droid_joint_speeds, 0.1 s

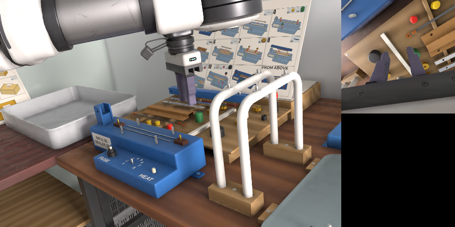R joints 54 92 -93 106 -89 87 -100, 729 -7 89, 0 0 -100, 47 88 0, 34. Torso joints 654. Base. Camera 113 -473 328, 71 62 -33, 60 -78 -15

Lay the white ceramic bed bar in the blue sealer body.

[-0.16, -0.09, -0.10, -0.61, -0.08, -0.09, -1.32, 0.69, 0.000, 0.000, 0.000, 0.00]
